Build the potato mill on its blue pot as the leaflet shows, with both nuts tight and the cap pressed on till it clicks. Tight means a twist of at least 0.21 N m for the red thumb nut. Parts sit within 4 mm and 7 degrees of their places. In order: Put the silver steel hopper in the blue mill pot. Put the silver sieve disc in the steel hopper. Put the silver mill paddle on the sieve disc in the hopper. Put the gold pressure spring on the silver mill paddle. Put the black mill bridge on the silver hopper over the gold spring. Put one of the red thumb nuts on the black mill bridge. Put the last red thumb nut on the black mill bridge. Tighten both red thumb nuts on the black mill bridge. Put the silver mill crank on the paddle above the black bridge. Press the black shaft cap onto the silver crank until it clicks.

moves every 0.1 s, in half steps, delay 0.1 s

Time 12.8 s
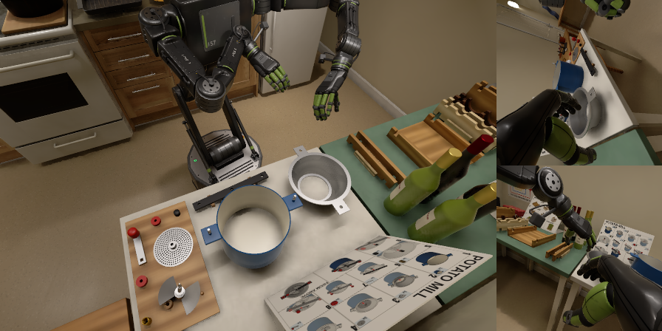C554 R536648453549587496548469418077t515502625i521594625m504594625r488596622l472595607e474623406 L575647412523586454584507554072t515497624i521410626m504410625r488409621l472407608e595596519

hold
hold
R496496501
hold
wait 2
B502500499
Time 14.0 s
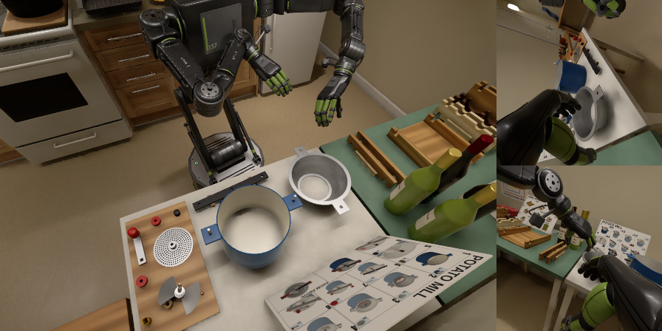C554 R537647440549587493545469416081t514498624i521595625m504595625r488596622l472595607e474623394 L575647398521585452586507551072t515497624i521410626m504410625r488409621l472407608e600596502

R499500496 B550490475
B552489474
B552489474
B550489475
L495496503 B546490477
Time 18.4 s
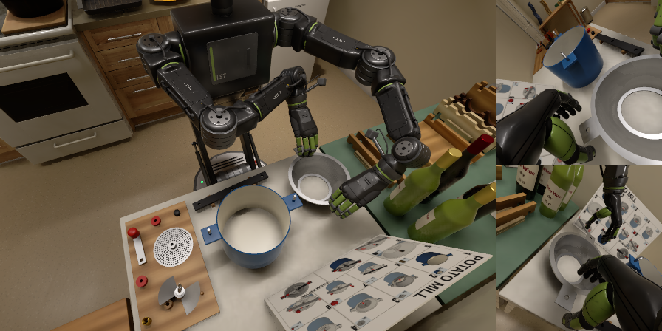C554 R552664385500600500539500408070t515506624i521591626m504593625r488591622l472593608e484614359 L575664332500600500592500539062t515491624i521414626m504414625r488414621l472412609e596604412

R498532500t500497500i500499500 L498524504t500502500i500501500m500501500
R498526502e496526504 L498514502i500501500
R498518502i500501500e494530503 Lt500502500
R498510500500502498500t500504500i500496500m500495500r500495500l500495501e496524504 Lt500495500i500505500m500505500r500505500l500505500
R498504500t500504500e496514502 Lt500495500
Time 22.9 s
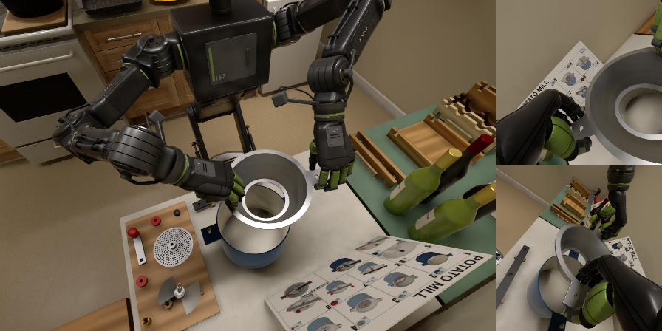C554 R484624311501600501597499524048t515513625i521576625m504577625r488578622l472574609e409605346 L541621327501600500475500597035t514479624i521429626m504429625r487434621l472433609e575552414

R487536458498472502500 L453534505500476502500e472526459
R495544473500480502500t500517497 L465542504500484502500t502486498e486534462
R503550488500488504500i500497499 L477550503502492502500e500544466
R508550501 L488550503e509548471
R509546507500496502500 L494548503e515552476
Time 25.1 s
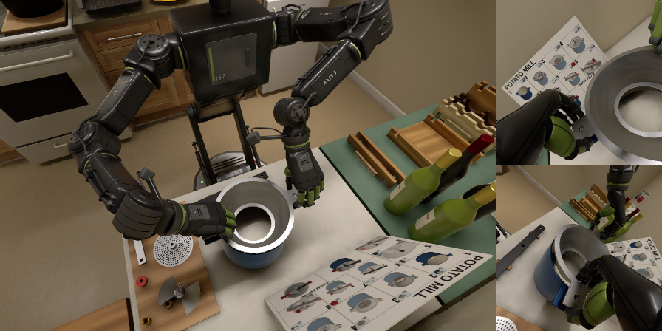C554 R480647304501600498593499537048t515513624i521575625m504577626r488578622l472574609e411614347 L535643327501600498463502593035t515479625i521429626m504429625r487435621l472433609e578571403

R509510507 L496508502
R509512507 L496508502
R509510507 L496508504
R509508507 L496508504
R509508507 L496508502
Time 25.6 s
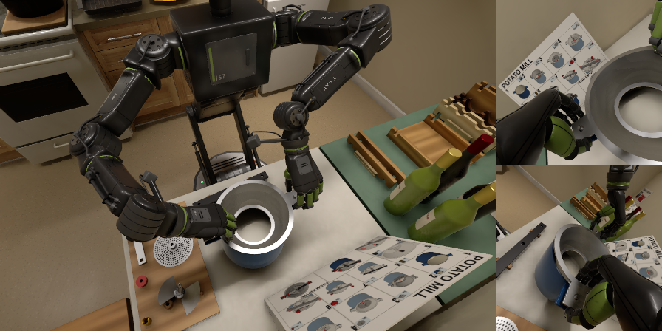C554 R480650304501600499593499537048t515513624i521575625m504577626r488578622l472574609e411615347 L535646327501600498463502593035t515479625i521429626m504429625r487435621l472433609e578573402

R509510507 L496510502
R509510507m500499499 L496508502
R509512507t500518498 L496508504
R502496502500500500500 L500494502
Rt500517498
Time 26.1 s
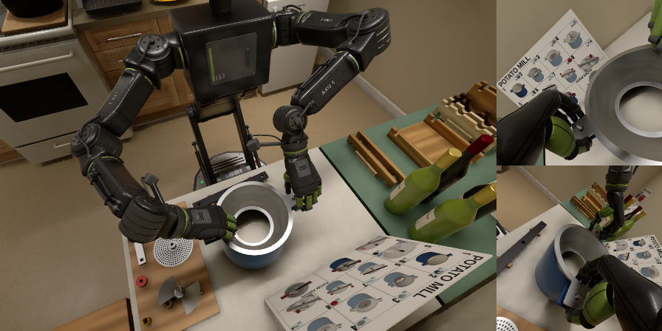C554 R480652304502600498593499537047t515514624i521576625m504577625r488578622l472574609e410616347 L535649328501600498463502593035t515479625i521429626m504428625r487435621l472433609e578574402

Ri500494500m500497500
R505498507
Ri500493499
hold
L498496504
R506500505 L498498504
R506502505 L498502504
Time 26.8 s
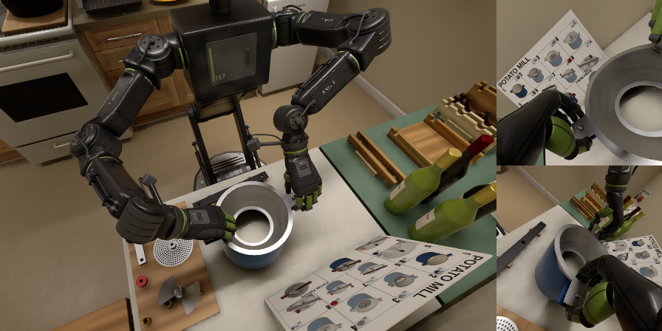C554 R480651304502600498593498537047t515515625i521577625m504578625r488579622l472574609e410616347 L535648327501600498463502593035t515479625i521429626m504429625r487435621l472433609e578574402

R505506507 L498506502
R506508505 L498508502
R504510504 L498506504
R502496502500500500500 L500496502
R502494504500500502500
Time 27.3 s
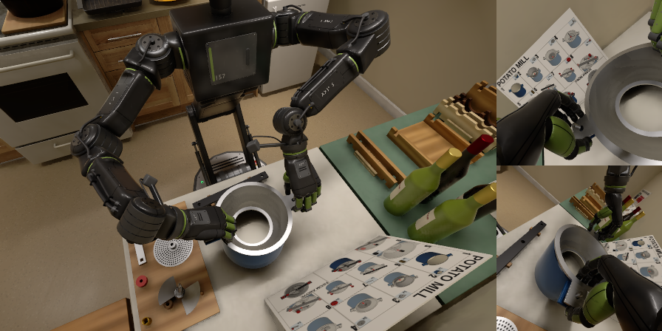C554 R480651304503600498593498537046t515516624i521576625m504578625r488579622l472574609e410616347 L535650327501600498463502593035t515479625i521429626m504429625r487435621l472433609e578575401

hold
R504498504
hold
hold
R504496504500500504500 L498498504
Rt500511499i500496500m500498500r500498500 Lt501490498i499508499m500503500
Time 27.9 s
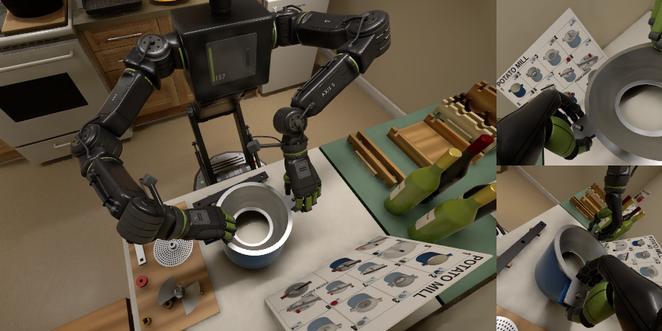C554 R480651304502600498593499537046t515516625i521576625m504578625r488579622l472574609e410616347 L535650327501600498463502593035t515479625i521429626m504429625r487435621l472433609e578575401

Rt500508499i500497500m500499500r500499500 L498498504t501492498i499506499
R504498504t500506499i500498500 L498500504t501495499i500505499m500502500
Rt500502500i500499500 Lt500498500i500502500m500501500
Rt500499500i500501500m500501500r500501500l500501500 Lt500501500i501499500m500499500r500499500l500499500
Rt500498500i500503500m500504500r500504500l500504500 Lt500503500i500497500m500497500r500496500l500496500
R502498504t500497500i500506500m500506500r500506500l500506500 Lt500504500i500495500m500495500r500494500l500494500
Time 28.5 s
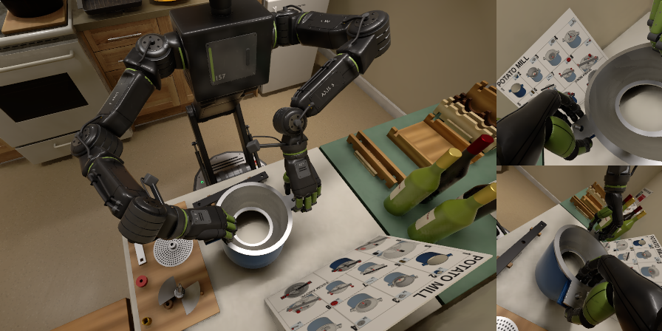C554 R480651304501600498593499537050t515512625i521577626m504578625r488580622l472575609e411616347 L535650327501600498463502593039t515481625i521427626m504427625r487435621l472432609e578575401

Rt500491500i500510500m500509500r500508500l500515499 Lt500512499i500486499m500486499r500482500l499481500
R500498502500500500500t500491500 Lt500510500m500489500r501483500l500483500
Rt500495500i500505500 Li500493500r501486500l501489499
Rt500500499 Lt500502500i500499500r500495500
Rt500502500
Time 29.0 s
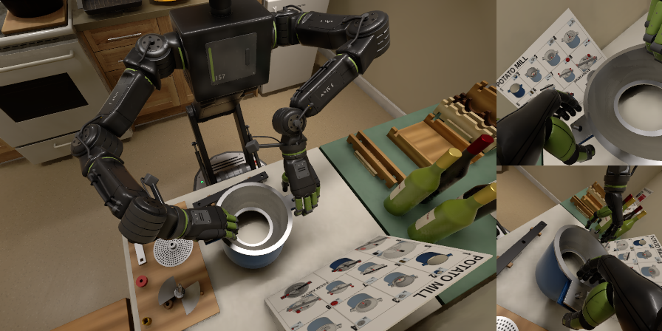C554 R480652304501600499593499537068t515504624i521588626m504588625r488588622l472591608e411616347 L534650327501600498463502593063t515492624i521414625m504415625r488414622l472412609e578576401

Lt500499500
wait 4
R504498504
L504498504
R504496504
hold
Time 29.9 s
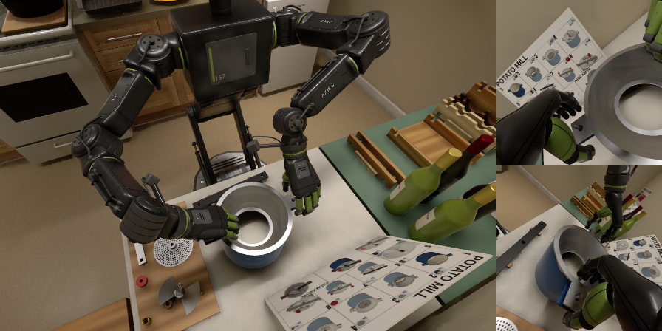C554 R481652304501600499593499537067t515505625i521588626m504588625r488588622l472591608e411616347 L535650328501600498463502593062t515492624i521414625m504415625r487414622l472412609e579576401

hold
hold
R500490504
R500482504t500504500i500496500m500496500r500496500l500496501
R502474502
R500472502t500509500i500491500m500491500r500491500l500493501
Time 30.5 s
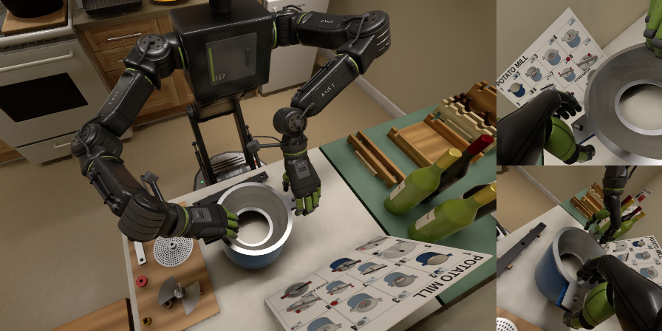C554 R481648304501600498593499537062t515508625i521585626m504585625r488585622l472588609e411615347 L535650328501600498463502593062t515492624i521414625m504415625r487414622l472412609e579576401

R498480502t500510500i500491500m500495500r500495500l500495500
R496488502t500510500i500491500m500490500r500491500l500490500
R494496501t500510500i500488500m500488500r500488500l500489500
R494498499t500509500i500494500m500489500r500489500l500489500
R496500502t500504500i500494500r500494500l500495500
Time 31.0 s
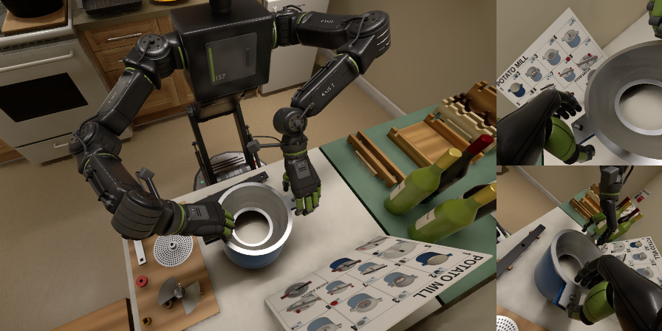C554 R479646304501600499593499537032t515523625i521570626m504569626r488570622l472573609e411614347 L535650328501600498463502593062t515492624i521414625m504415625r487414622l472412609e579576401

R498498502i500498500m500499500l500497500
Rt500505498i500495499m500498499
Rt500502500i500499500m499500500
hold
hold
hold
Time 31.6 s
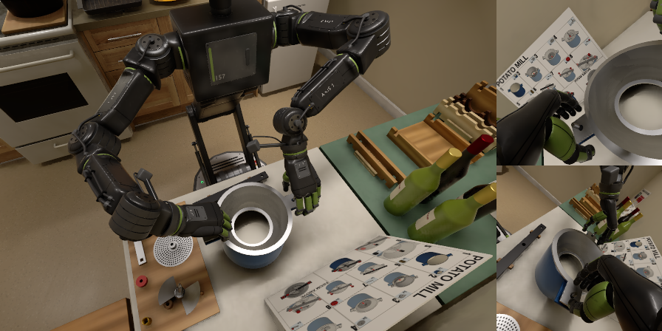C554 R479646304501600499593499537026t515526625i521567626m503567625r488568622l472570609e410614347 L535650328501600498463502593062t515492624i521414625m504415625r487414622l472412609e579576401

R502500504
R502502504
R502506502
R502508502
R502512502
R502514502
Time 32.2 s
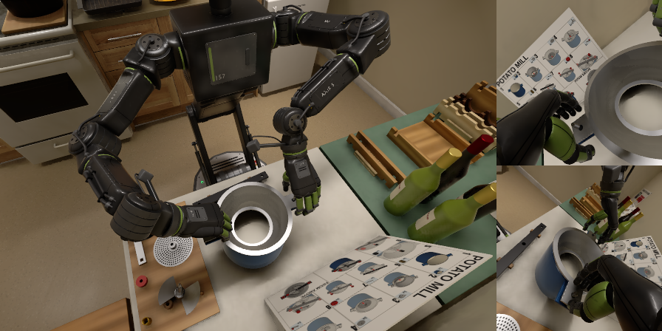C554 R479647304502600498593499537027t515525625i521567626m503567625r488568622l472570609e410615347 L535650328501600498463502593062t515492624i521414625m504415625r487414622l472412609e579576401

R502498502500500500500
Rt500502499i500501500
hold
hold
hold
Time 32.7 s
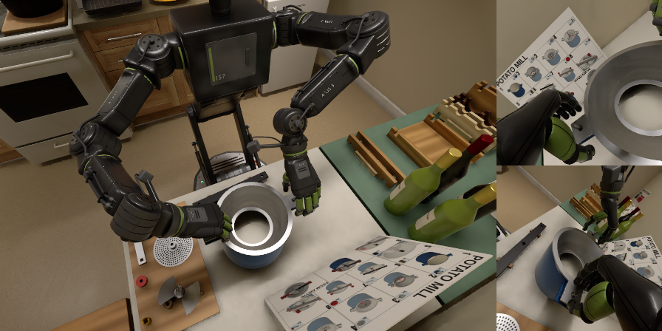C554 R479647303501600498593499537027t515526624i521568626m503567625r488568622l472570609e411615347 L535650328501600498463502593062t515492624i521414625m504415625r487414622l472412609e579576401

hold
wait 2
R500500504t499502500
hold
R500502504t500502500
Rt500502500
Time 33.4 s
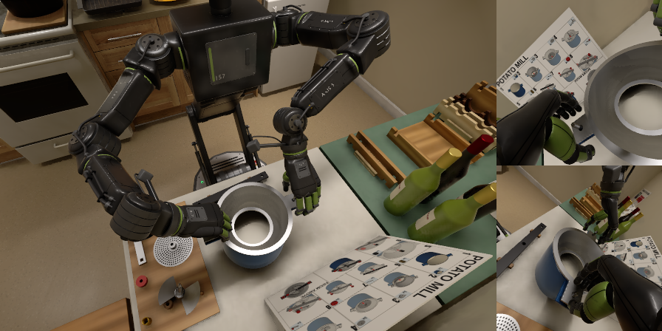C554 R479647304502600498593499537026t514526624i521568626m503567625r488568622l472570609e410615347 L535650328501600498463502593062t515492624i521414625m504415625r487414622l472412609e579576401

R500502502
R500502500t501502500
R502502500i500499500
R504502500
Ri500499499
R504502502
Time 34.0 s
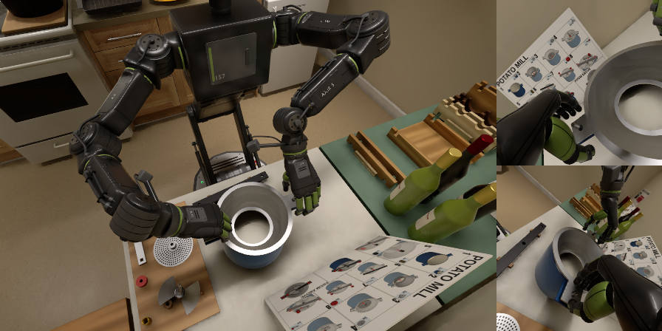C554 R479647303501600498593499537025t516527624i521567625m503567625r488568622l472570609e411615347 L535650328501600498463502593062t515492624i521414625m504415625r487414622l472412609e579576401

R506502505
Rt499501500
R503500506i500501501
hold
R501502506
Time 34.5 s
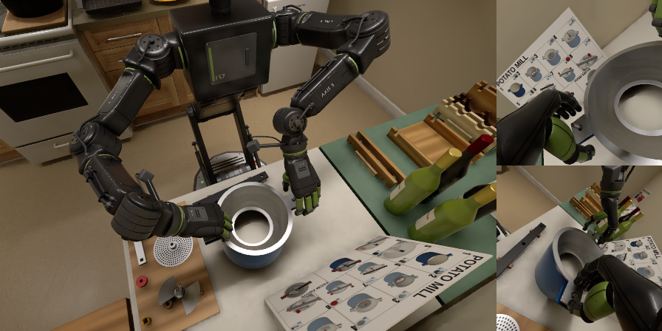C554 R479647304501600498593500537027t515525625i521568626m503567625r488568622l472570609e411615347 L535650328501600498463502593062t515492624i521414625m504415625r487414622l472412609e579576401

R499502506
Rt500503500
R498500504
R498500502
R500502502t502503499
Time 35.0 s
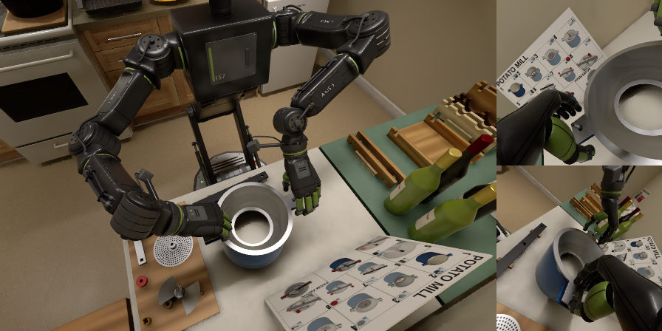C554 R478647304501600498593499537025t514527625i521568626m503567625r488568622l472570609e410615347 L535650328501600498463502593062t515492624i521414625m504415625r487414622l472412609e579576401

R504502502t502502499
hold
hold
Rt502502500
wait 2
R501502506
hold
R499498506t500499500
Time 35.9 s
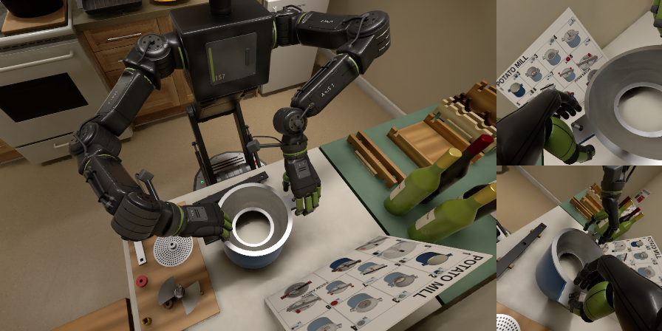C554 R479648304501600498593499537024t516528624i521567626m503567625r488568622l472570609e410615347 L535650328501600498463502593062t515492624i521414625m504415625r487414622l472412609e579576401

R499496506
R499498506t499498500
R499502506
hold
hold
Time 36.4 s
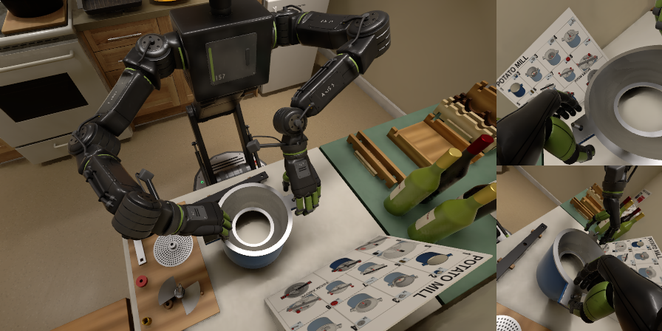C554 R478649305502600498593499537026t515526624i521567626m503567625r488568622l472570609e409616348 L535650328501600498463502593062t515492624i521414625m504415625r487414622l472412609e579576401

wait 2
R500496502 L502496502
R500488502 L502488502
R500478504 L506478503498500500500
R500464504500502500500 L518464504490500499500
R496454504500506500500l501501500 L536452506480500498500i500501500
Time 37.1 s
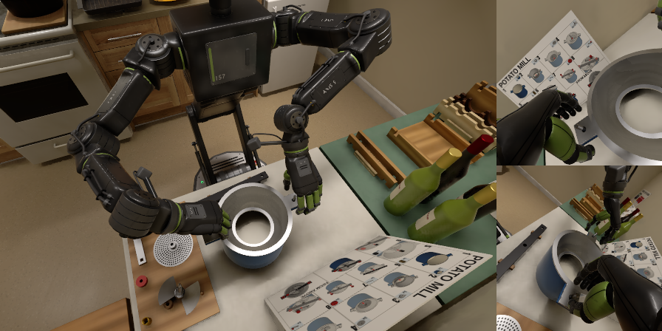C554 R478643305502600498593499536026t515526624i521567626m503567625r488568622l472570609e409614347 L537644327501600493463507593062t515492624i521414625m504415625r487414622l472412609e580574403

R489454507498518500500 L559444509466500494500
R479464508496530500500t500495500i500505500m501505500r500505500l500505500 L577444511458500493500r500502500l500502500e558486559
R469482507496544498500 L587444514458498493500t500498500i500501500m500501500e563494567
R461496506496554496500t500495500i500505500m500505500r500504500l500504500 L593444515461498492500t500496500i500504500m500505500r500504500l500504500e562504571
R457510505498558496500t500494500i500506500m500506500r500506500l500506500 L593446519469498488500t500498500i500501500m500501500e556506571
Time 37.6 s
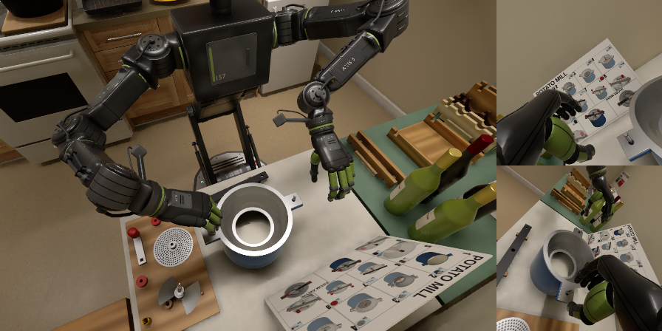C554 R471638305502600495600498505036t515521624i521572626m504572626r488573622l472575609e396612353 L557630328507592461464539585059t515490624i521416625m504416625r487416622l472415609e596571420

R457522505500560496500 L594446523479498490500t500496500i500504500m500504500r500504500l500503500e548502574
R459536505500560496500t500496500i500504500m500504500r500504500l500504500 L591444530489498491500t500498500i500501500m500501500e539492579
R459546505500560496500 L588448542499496490500
R459552505502560496500 L581450553503496490500t500499500i500501500m500501500
R459562505504560498500t500499500 L575456565505496493500t500498500
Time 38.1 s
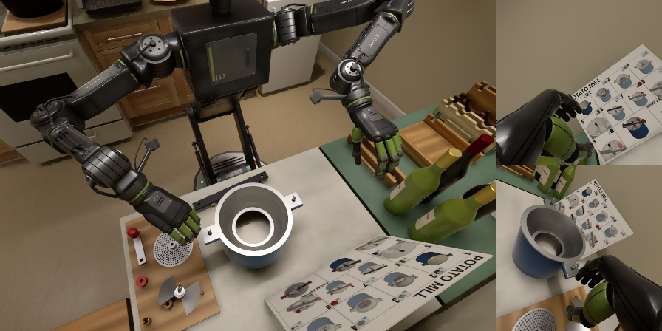C554 R458650306501600494584496446047t515516624i521578626m504578626r488578622l472580610e380611366 L583615339518587454467549580053t515487624i521419625m504419625r487420622l472418609e607569442

R459568503504560498500 L568460576507496493500e530518594
R459570503506560499500 L561466585509496493500t500498500i500501500m500501500e523524595
R461566504506556499500 L552470594511496493500t500501500m500501500e517524599
R468558502506548499500 L544476596511498493500t500501500e513538594
R476540501504536498500 L536478593507498495500e510554588
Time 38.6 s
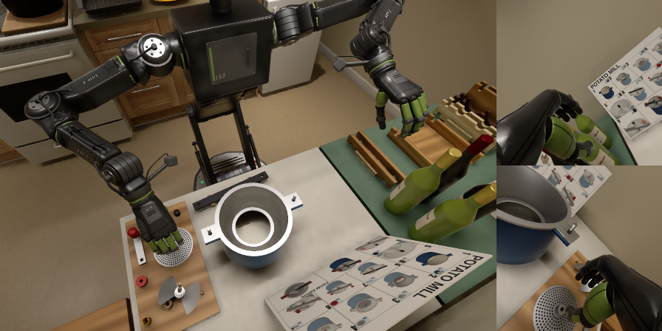C554 R449666307500600499551499414047t515515624i521578626m504578626r488578622l472580610e374612372 L596608361524589461467545583051t515486624i521420625m504420626r487420622l472418609e613577469

R484526502504524500500 L529484584505498494500
R492512501 L521488563502498496500
L513492542500498498500
L504496521
hold
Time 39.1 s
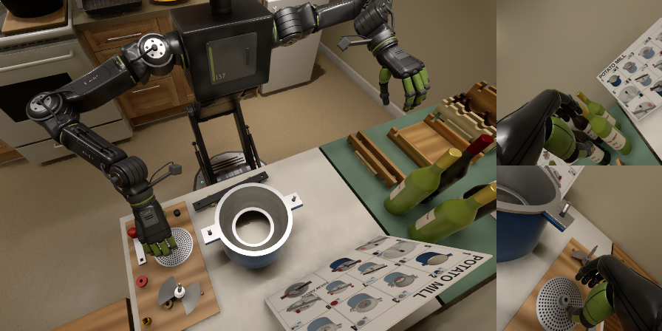C554 R447670307500600500542500409047t515515624i521578626m504578626r488578622l472580610e374613373 L601605376527589462467545583051t515486624i521420625m504420626r487420622l472418609e613587483

L500498500
hold
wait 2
R500498502500502500500t500499500i500502500
Rt500493501i499509501m500490495r500495498l500499500
Rt500484501i497518501m501474480r500479487l503484497
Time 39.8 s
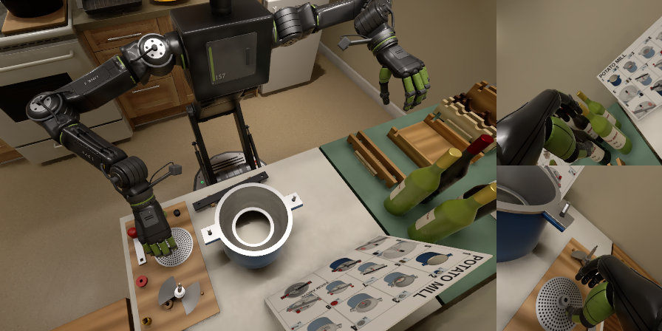C554 R447670307500600500541500409049t515515624i521579626m504578625r488578622l472580610e374613372 L602605375527589463467545583051t515486624i521420625m504420626r487420622l472418609e613587483

Rt500477499i495520499m502469461r502463465l506464483
Rt500480498i495517497m502479458r503470452l506462461
Rr502487461l503479457
Rl500495471
Rm500500496l500500491
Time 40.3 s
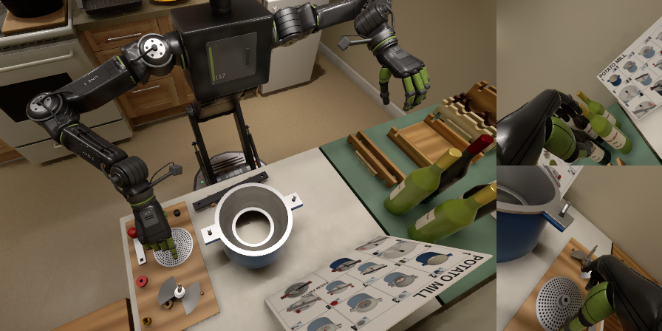C554 R447670307500600500541500409070t515489623i515603624m506544577r490540569l479538567e374613372 L602605375527589463467545583051t515486624i521420625m504420626r487420622l472418609e613587483

Rr500500498l501500498
Rl501500498
Rl500501497
Rl500500499
Rl500501499
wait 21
R498506502t500512501i500493501
R494518501t500516501i500488501
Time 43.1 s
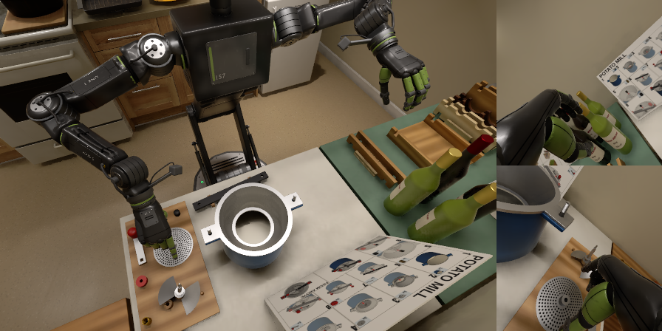C554 R447670307500600500541500409070t515489623i515603625m506544574r490540566l479539559e374613372 L602605375527589463467545583051t515486624i521420625m504420626r487420622l472418609e613587483

R492534501t500514501i500489500
R490546499t500512500i500494499
R492550499t500514500i500492499
R494544501t500513500i500489500
R498532502t500511500i500489500
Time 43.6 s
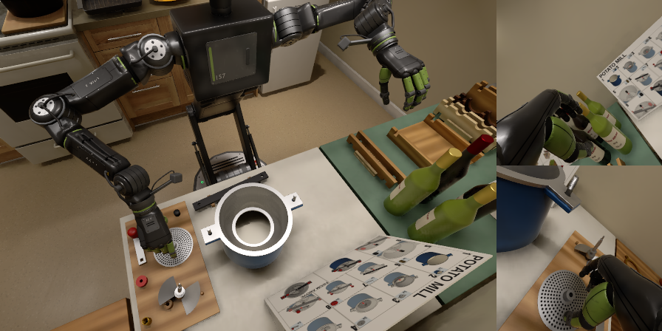C554 R444681307500600501541501409037t515513624i515586625m506544574r490540566l479539559e375616373 L602605375527589463467545583051t515486624i521420625m504420626r487420622l472418609e613587483

R500518500t500502500i500495500
R500506502t500501500i500495500
Rt500502500i500495500
R500498502t500503500i500495500
Rt500504500i500495500
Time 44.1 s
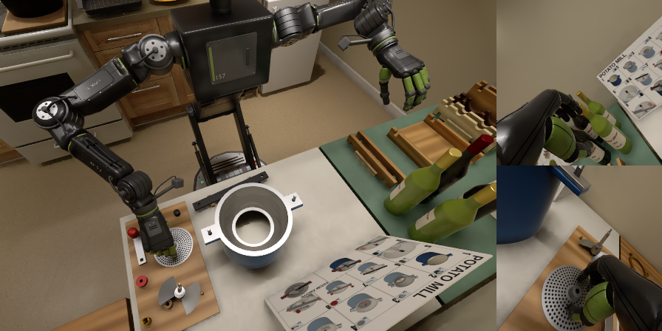C554 R444685307500600500541500409024t515520625i515574626m506544574r490540566l479539559e375617373 L602605375527589463467545583051t515486624i521420625m504420626r487420622l472418609e613587483

Rt500504500i500495500
Rt500504500i500495500
Rt500505500i500494500
Rt500505500i500494500
Rt500505500i500494500
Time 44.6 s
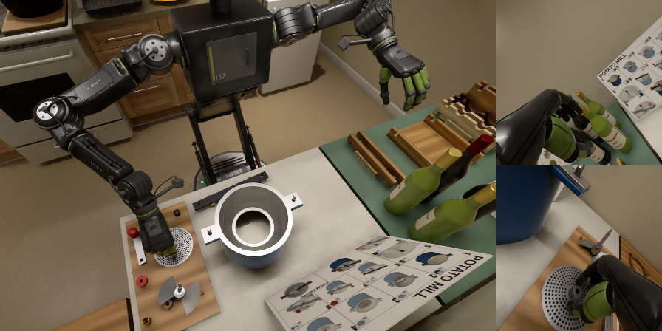C554 R444685307500600500541500409014t515526625i515567626m506544574r490540566l479539559e375617373 L602605375527589463467545583051t515486624i521420625m504420626r487420622l472418609e613587483

Rt500505500i500494500
Rt500505500i500496500
Rt500501500
Rt500505498i501494498
Rt501509497i502489496m500500497r500500497l500500498
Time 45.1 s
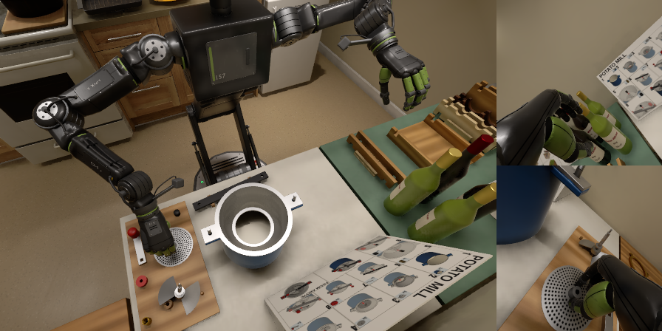C554 R444685307500600500541500409008t515530624i515561626m506544574r490540566l479539559e375617373 L602605375527589463467545583051t515486624i521420625m504420626r487420622l472418609e613587483

Rt501512497i502487496l501500497
Rm500500497r500500497
R500488502t501512497m500500497r500500497l501501498
R500474502m500500497r500500497l500500498
R506450505m500500497r500500497l500500498
